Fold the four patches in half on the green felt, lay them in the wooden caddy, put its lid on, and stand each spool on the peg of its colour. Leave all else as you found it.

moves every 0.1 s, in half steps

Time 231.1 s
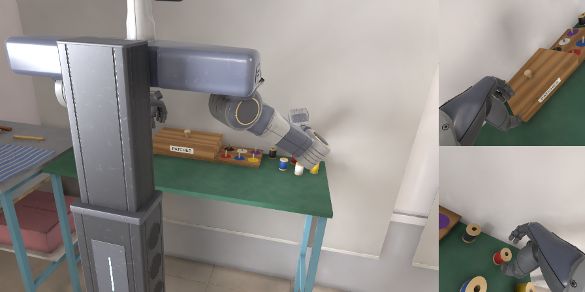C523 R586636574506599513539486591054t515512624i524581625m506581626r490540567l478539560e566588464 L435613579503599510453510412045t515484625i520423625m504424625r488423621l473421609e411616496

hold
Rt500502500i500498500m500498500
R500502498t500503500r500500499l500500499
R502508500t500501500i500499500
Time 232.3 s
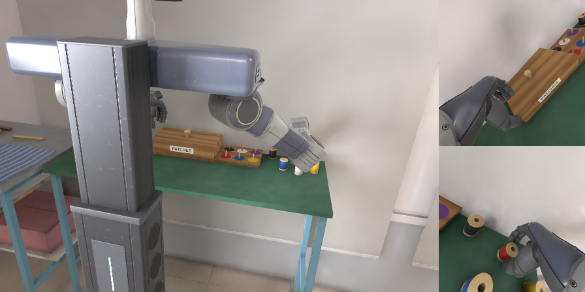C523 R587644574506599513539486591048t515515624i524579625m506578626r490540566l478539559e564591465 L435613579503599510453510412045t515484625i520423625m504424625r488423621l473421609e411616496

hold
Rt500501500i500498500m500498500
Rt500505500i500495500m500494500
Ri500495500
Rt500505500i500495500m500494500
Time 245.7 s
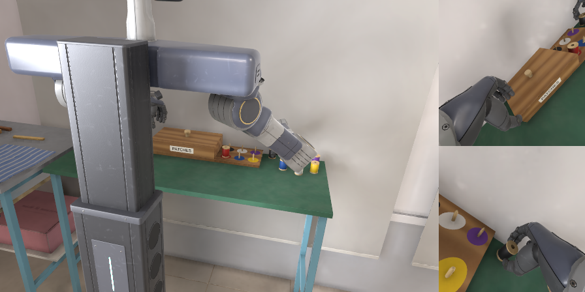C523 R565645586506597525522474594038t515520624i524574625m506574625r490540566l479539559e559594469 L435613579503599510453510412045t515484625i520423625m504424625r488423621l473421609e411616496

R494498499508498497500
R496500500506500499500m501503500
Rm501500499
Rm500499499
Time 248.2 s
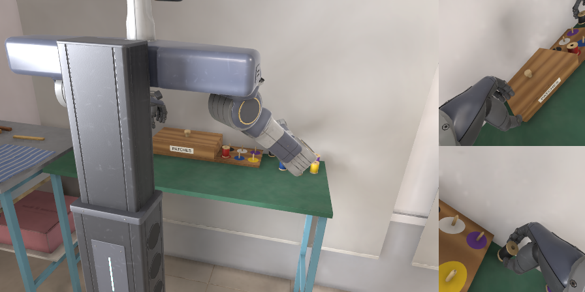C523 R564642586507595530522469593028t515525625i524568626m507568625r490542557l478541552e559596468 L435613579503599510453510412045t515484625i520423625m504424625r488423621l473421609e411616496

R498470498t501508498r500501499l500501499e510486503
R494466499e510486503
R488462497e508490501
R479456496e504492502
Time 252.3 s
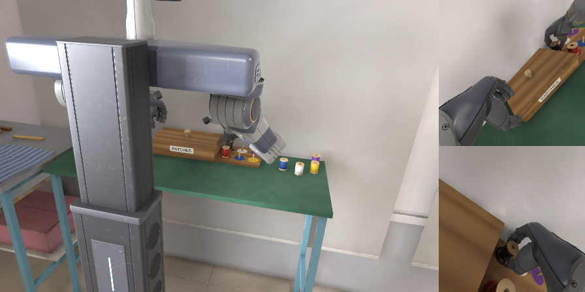C523 R514642597503597526523474594028t515525624i524568626m506568625r490542556l478541551e540596486 L435613579503599510453510412045t515484625i520423625m504424625r488423621l473421609e411616496

Rr499501499
Rt501509498i499493498m500497499
hold
R500500498t501507499i499494499m500498499
Rt500502500i500498500m500499500
Rt500499500i500501500m500501500
Rt500498500i500502500m500502500
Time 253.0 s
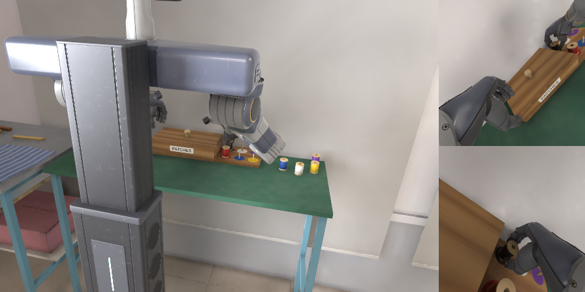C523 R514642597503597526523475594030t514524624i524570626m506569625r489543556l478542551e539596486 L435613579503599510453510412045t515484625i520423625m504424625r488423621l473421609e411616496

Rt500497500i500503500m500504500
Rt500496500i500504500m500505500
Rr500499501l500499501
hold
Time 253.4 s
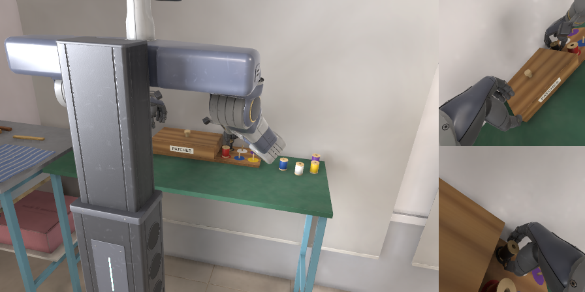C523 R514642597503597526523475594038t514521624i524574626m506573625r490543556l478541551e539596486 L435613579503599510453510412045t515484625i520423625m504424625r488423621l473421609e411616496

Rt501499500r501497504l501498505
Rm500501500
hold
R502496498r500500502
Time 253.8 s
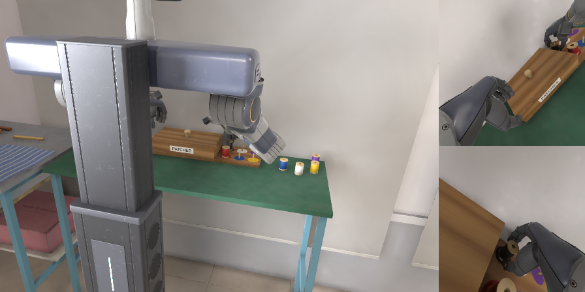C523 R514642597503597526523474594039t515520624i524574625m506574625r491540560l478539556e539596486 L435613579503599510453510412045t515484625i520423625m504424625r488423621l473421609e411616496

Rm501502500
R500490498e505490508
R500482498r500501501
R500470498502500496500m500501500
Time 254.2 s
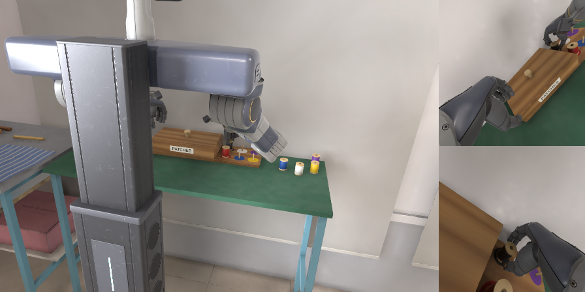C523 R515639597503597526523474594039t515520624i524574625m507575625r491541562l479539556e541595487 L435613579503599510453510412045t515484625i520423625m504424625r488423621l473421609e411616496

R500462496503500494500
R503458494503500494500
R509460491504500496500i499500500r499500501l500500501
R509474491m500499500r499500502l500500502
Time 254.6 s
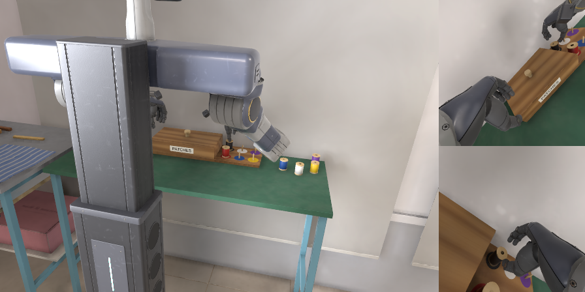C523 R516631596507596529522471593040t515520624i524574625m506575625r490541562l478539557e543594486 L435613579503599510453510412045t515484625i520423625m504424625r488423621l473421609e411616496

R504490496
R500498498r500500502l500500502
Rr500500502
R502498496t500496500i500504500m500503500l501500501
R509496491
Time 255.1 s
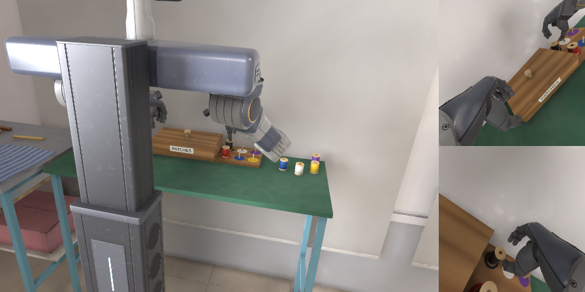C523 R517630595507596528522471593043t515518624i524576626m506576625r490541565l479539559e543594486 L435613579503599510453510412045t515484625i520423625m504424625r488423621l473421609e411616496

R520496484500502500500i500503500
R528494479
R532494476500504500500r500499501
R533494474500504500500e522504477
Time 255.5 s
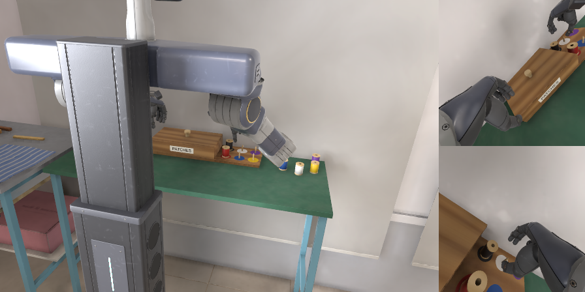C523 R523629591508596528524471592046t515516624i524578625m506577625r490540566l479539559e546596482 L435613579503599510453510412045t515484625i520423625m504424625r488423621l473421609e411616496

R537494474500504500500e523504475
R541494471500504500500e521508471
R543496467500506500500e518510468
R546496465500506500500e518510466
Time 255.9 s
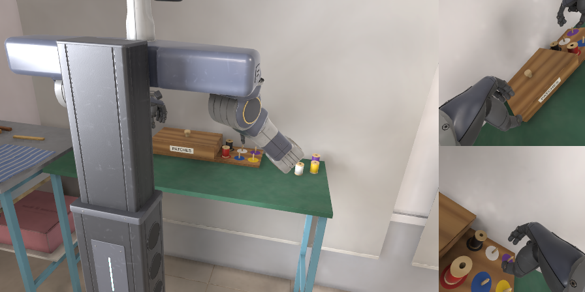C523 R531629586508596528527471592047t515516624i524578625m506577625r490540566l479539559e551598475 L435613579503599510453510412045t515484625i520423625m504424625r488423621l473421609e411616496

R550496464502506500500e518510462
R552496462500506500500
R556496459500506500500
R560498459500506500500
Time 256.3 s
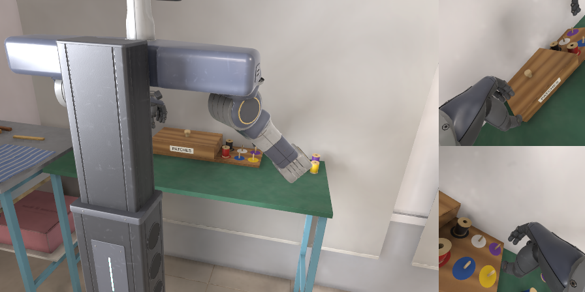C523 R544628577510595528532470590047t515516624i524578625m506577625r490540566l479539559e555600465 L435613579503599510453510412045t515484625i520423625m504424625r488423621l473421609e411616496

R562498457500506500500
R569498450500506500500e518508448
R574502445500508500500e518506444
R580502443500508498500e512506442
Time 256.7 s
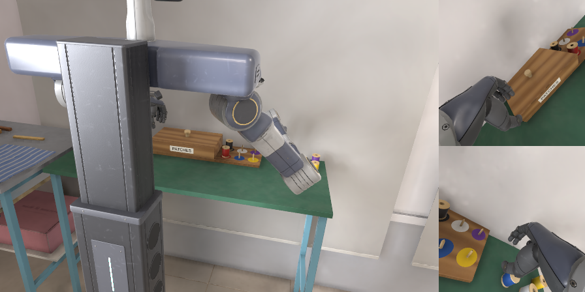C523 R560628566511595528537470588047t515516624i524578625m506577625r490540566l479539559e558603453 L435613579503599510453510412045t515484625i520423625m504424625r488423621l473421609e411616496

R580504443500508498500e508504443
R576506445500508500500e506504447
R571506450500508500500e505502455
R560506457500508500500e502502464
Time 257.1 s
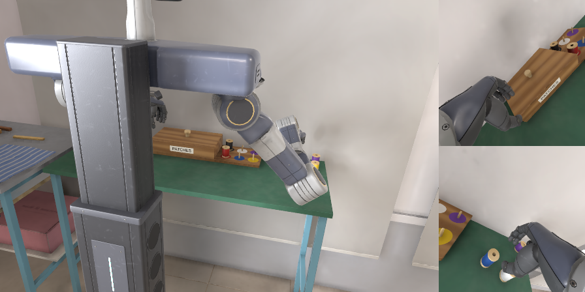C523 R577630554514595528542469586047t515516624i524578625m506577625r490540566l479539559e560604441 L435613579503599510453510412045t515484625i520423625m504424625r488423621l473421609e411616496

R547508467500508500500e499502472
R537518474e498504478
R530528479e494506483
R518530484500502500500e493508489
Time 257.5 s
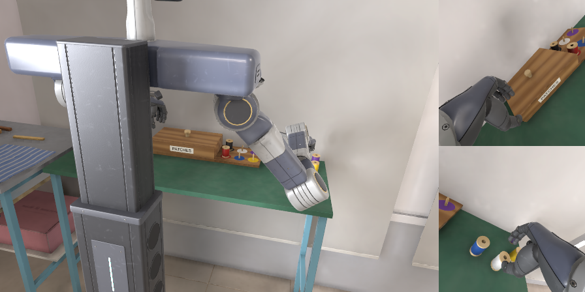C523 R584634549514595527544469584047t515516624i524578625m506577625r490540566l479539559e559605436 L435613579503599510453510412045t515484625i520423625m504424625r488423621l473421609e411616496

R509528491e491508495
R502524496e492506499
R500520498e492504501
R498518498e494506501
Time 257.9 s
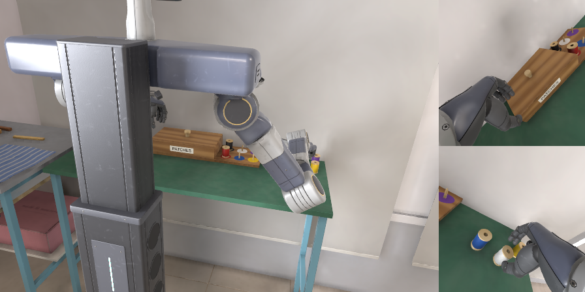C523 R586640548514595527545469584047t515516624i524578625m506577625r490540566l479539559e557606434 L435613579503599510453510412045t515484625i520423625m504424625r488423621l473421609e411616496

R498516498e496506502
R500514498e496504502
R500510498e496502502
R498508498e496502502
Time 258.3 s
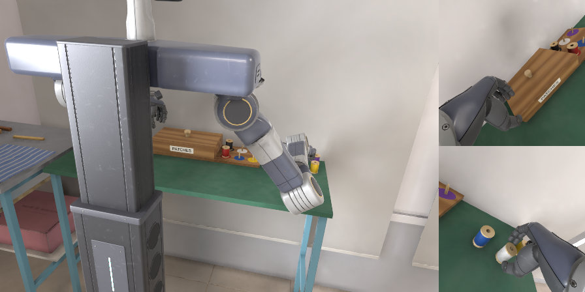C523 R586643548514595527545469584047t515516624i524578625m506577625r490540566l479539559e556608434 L435613579503599510453510412045t515484625i520423625m504424625r488423621l473421609e411616496

R498508498e498502502
R498506498e498502502
R498504498e498500502
R498502498e500500502
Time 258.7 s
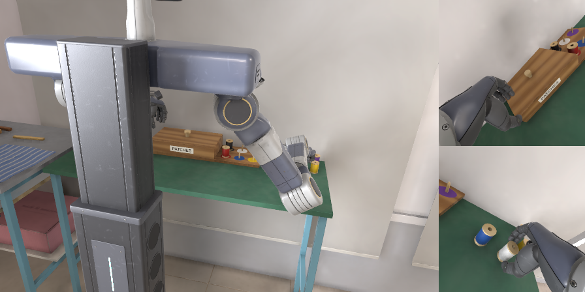C523 R586645548514595527545469584047t515516624i524578625m506577625r490540566l479539559e555608434 L435613579503599510453510412045t515484625i520423625m504424625r488423621l473421609e411616496

Re500500502
hold
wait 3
Rt500505500i500495500m500495500
hold
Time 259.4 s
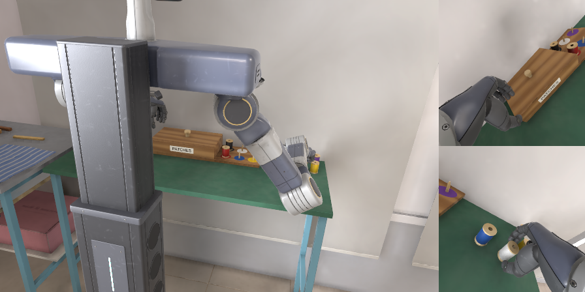C523 R586645548514595527545469584045t515517624i524577626m506576625r490540566l479539559e555608434 L435613579503599510453510412045t515484625i520423625m504424625r488423621l473421609e411616496

Ri500495500m500495500
Rt500504500i500495500m500495500
Ri500495500m500495500
Rt500503500i500495500m500495500
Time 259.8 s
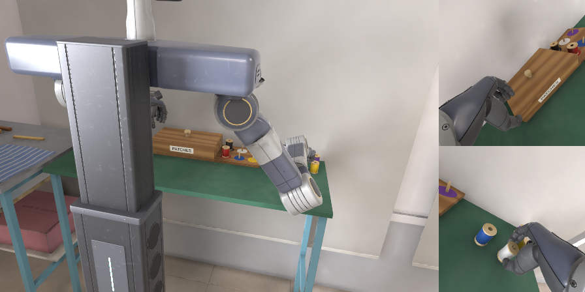C523 R586645548514595527545469584032t515522624i524569626m506569626r490540566l479539559e555608434 L435613579503599510453510412045t515484625i520423625m504424625r488423621l473421609e411616496

Rt500504500i500494500m500494500
Rt500501500i500499500m500499500
Rt500505499i500498499m500498499r500500499
Rt501510498i499496499m500497498r500500497l500500497
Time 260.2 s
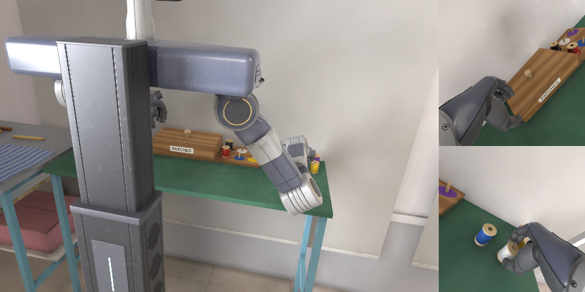C523 R586645548514595527545469584029t515523624i524568625m506567626r490540566l479539559e555608434 L435613579503599510453510412045t515484625i520423625m504424625r488423621l473421609e411616496

Rt501512498i499495499m500495498
Rr500500497l501500497
Rt501512497i499493498m500494498r500500497l501501498
Rr500500497l501501498
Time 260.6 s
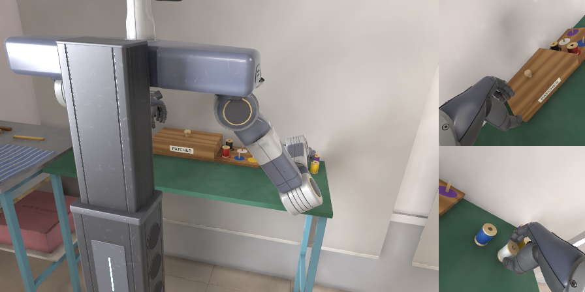C523 R586645548514595527545469584028t515524624i523567625m507566625r490540562l479540555e555608434 L435613579503599510453510412045t515484625i520423625m504424625r488423621l473421609e411616496

Rr500500497l500500498
Rr500500497l500500498
hold
R498496500r500501498l500501498
R498490500
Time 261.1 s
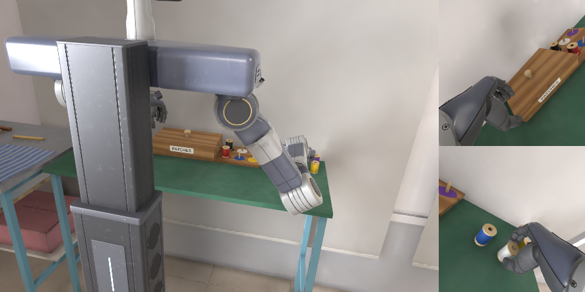C523 R586645548514595527545469584028t515524624i523567625m507566625r490540558l479541552e555608434 L435613579503599510453510412045t515484625i520423625m504424625r488423621l473421609e411616496

R500482498
R498480498r500501499l500501499
R498478498
R496476500
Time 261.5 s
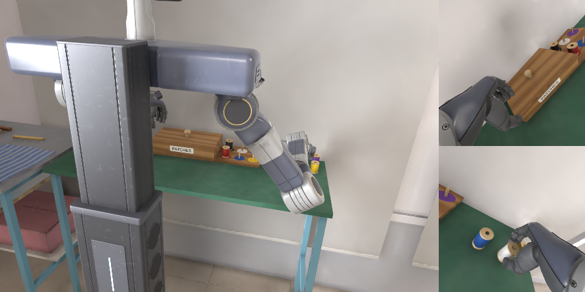C523 R586640548514595527545469584028t515524624i523567625m507566625r490541557l478542551e556607435 L435613579503599510453510412045t515484625i520423625m504424625r488423621l473421609e411616496

R496472500r500501499
R494468503500498500500
R491462505e519484506
R485460508500496500500r499501499
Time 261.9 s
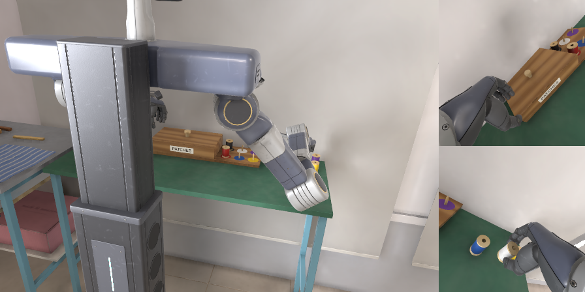C523 R584633550514595527544469585028t515524624i523567625m507566625r490542556l478542551e559605435 L435613579503599510453510412045t515484625i520423625m504424625r488423621l473421609e411616496

R479464512500494498500
R476474519500494500500
R465480526500494500500
R452484536500492500500
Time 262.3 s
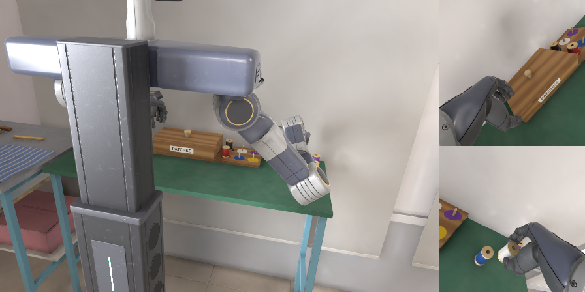C523 R578628555513595528539469587028t515524624i523567625m507566625r490543556l478542551e561603439 L435613579503599510453510412045t515484625i520423625m504424625r488423621l473421609e411616496

R439486547500492500500e507488547
R430490554498492500500
R426492557498492500500
R424492557500492500500
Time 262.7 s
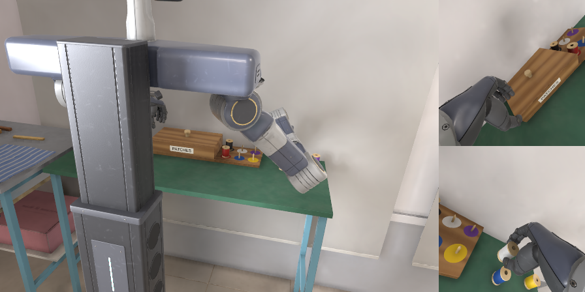C523 R563626567511596527534471589028t515524624i523567625m507566625r490543556l478542551e561600451 L435613579503599510453510412045t515484625i520423625m504424625r488423621l473421609e411616496

R426494557500492500500
R428498554498492500500e489480566
R430498554500492500500e489478564
R430500554500492500500
